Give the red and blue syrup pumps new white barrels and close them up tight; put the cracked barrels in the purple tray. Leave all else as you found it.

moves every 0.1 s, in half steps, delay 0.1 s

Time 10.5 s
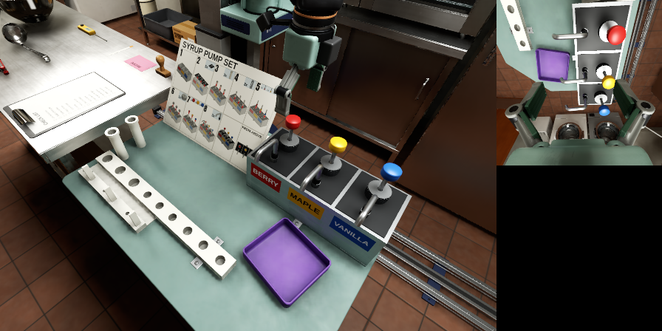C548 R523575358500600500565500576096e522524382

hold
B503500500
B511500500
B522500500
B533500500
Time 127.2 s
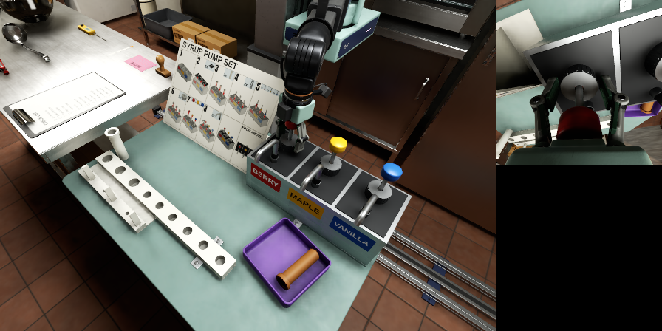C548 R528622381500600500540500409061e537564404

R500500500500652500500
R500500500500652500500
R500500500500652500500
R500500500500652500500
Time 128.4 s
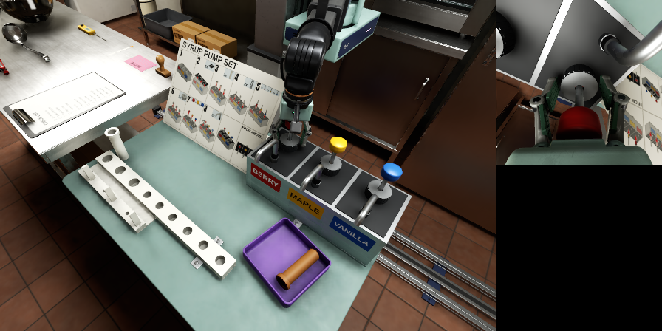C548 R528622381500600500401500510061e537564404

R500500500500410500500
R500500500500378500500
R500500500500358500500
R500500500500352500500
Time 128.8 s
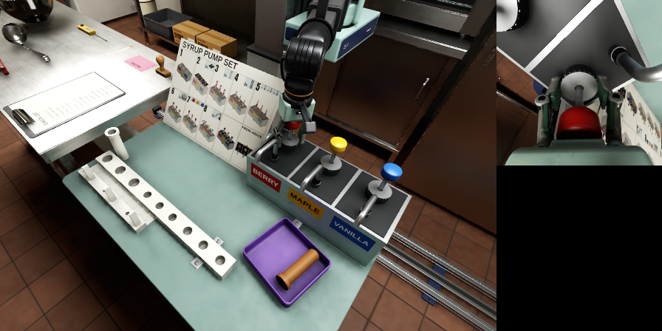C548 R528621381500600500409500459051e537564404

R500500500500350500500
R500500500500348500500
R500500500500348500500
R500500500500348500500
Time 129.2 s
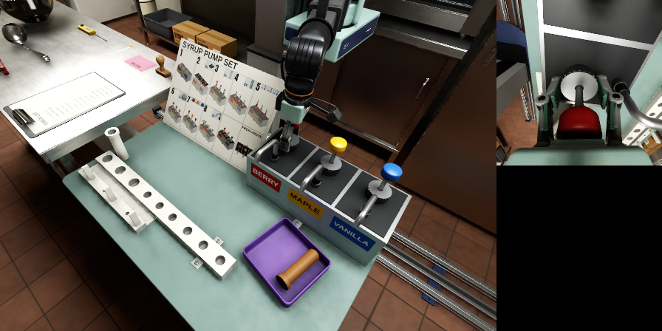C548 R528621381500600500473500404051e537564404

R500500500500348500500
R500500500500348500500
R500500500500348500500
R500500500500354500500
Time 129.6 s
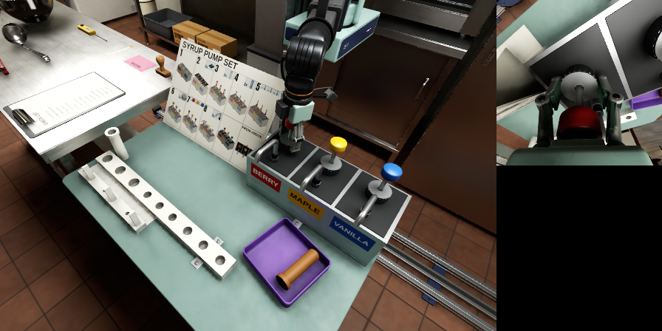C548 R528621381500600500557500418051e537564405

R500500500502374500500
R500500500502400500500
R500500500500438500500
hold
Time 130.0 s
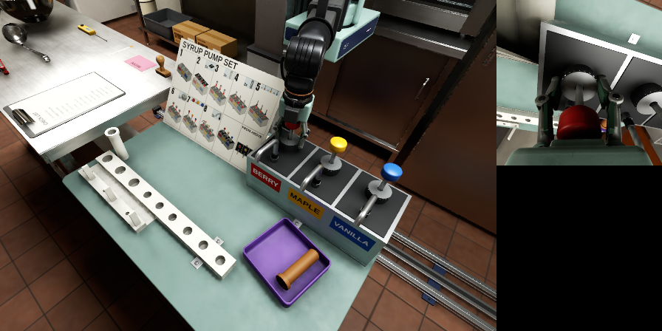C548 R528621381500600500597500474051e537564404

hold
hold
hold
R500500500500524500510
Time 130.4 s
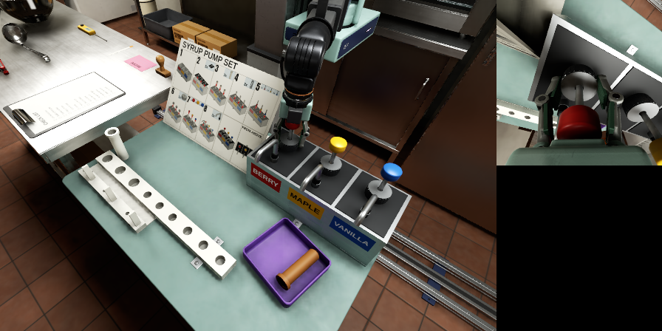C548 R528621381500600500598500481051e537564404

R500500500500552500500
R500500500500592500500
R500500500500622500500
R500500500500642500500
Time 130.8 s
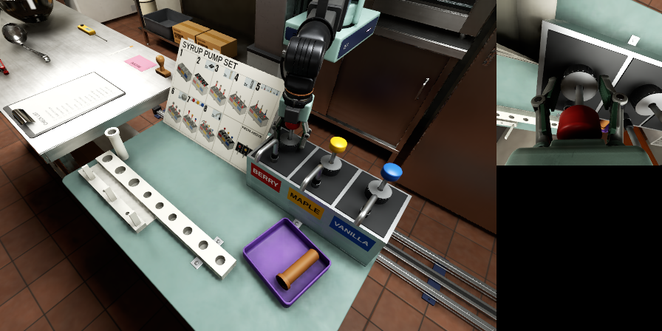C548 R528621381500600500581500442061e537564404

R500500500500648500500
R500500500500650500500
R500500500500650500500
R500500500500652500500
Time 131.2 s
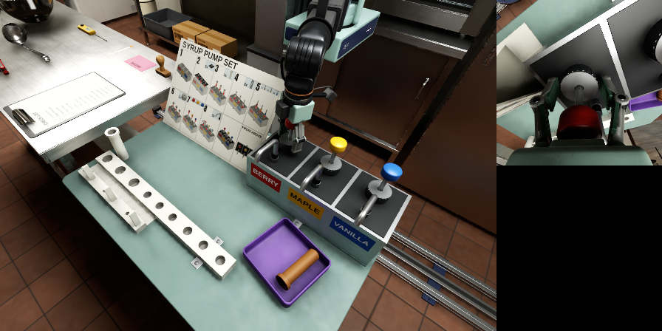C548 R528621381500600500520500402061e537564404

R500500500500652500500
R500500500500652500500
R500500500500652500500
R500500500500650500500
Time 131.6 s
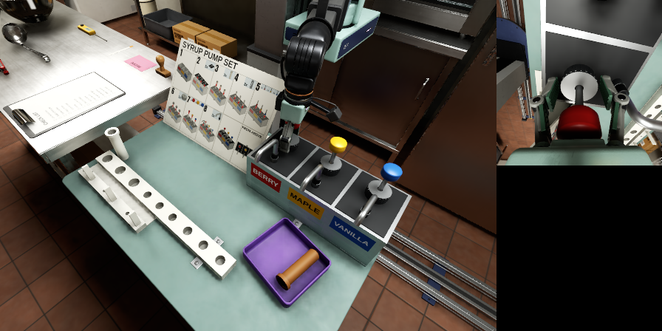C548 R528621381500600500437500422061e537564404

R500500500500646500500
R500500500500626500500
R500500500500600502500
R500500500500562502500
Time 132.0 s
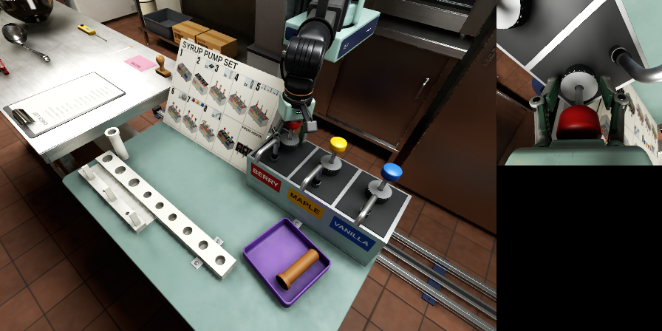C548 R528621381500600500400500492061e537564404

R500500500500526500479
R500500500500486500500
R500500500500450500500
R500500500500410500500
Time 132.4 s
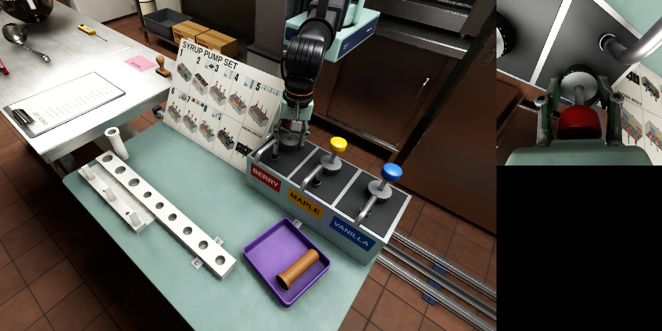C548 R528621381500600500400500505051e537564404

R500500500500378500500
R500500500500358500500
R500500500500350500500
R500500500500350500500
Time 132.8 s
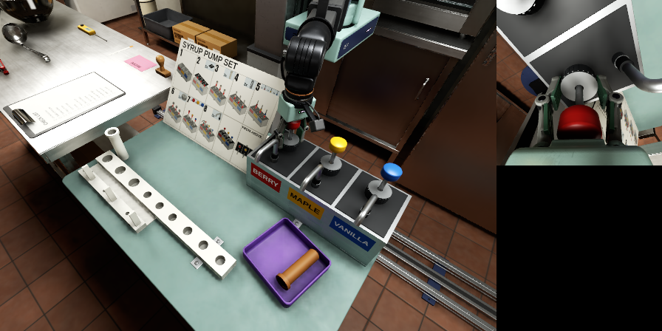C548 R528621381500600500420500440051e537564404

R500500500500350500500
R500500500500348500500
R500500500502348500500
R500500500502348500500
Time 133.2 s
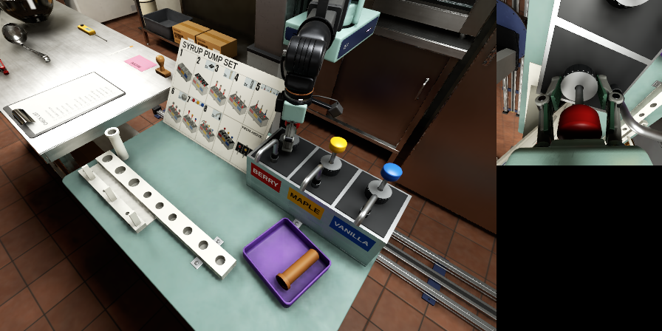C548 R528621381500600500494500400051e537564405

R500500500502348500500
R500500500502348500500
R500500500502352500500
R500500500502374500500
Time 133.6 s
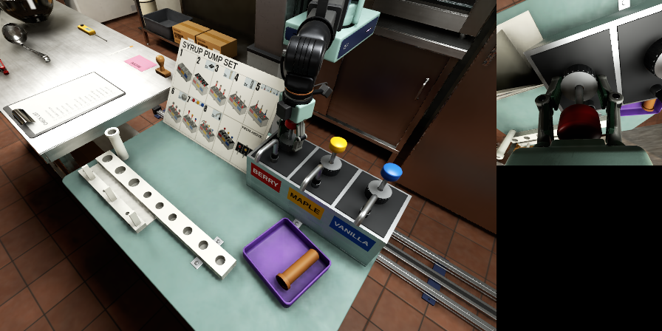C548 R528621381500600500580500440051e537564405

R500500500502400500500
R500500500500440500500
R500500500500470502500
hold
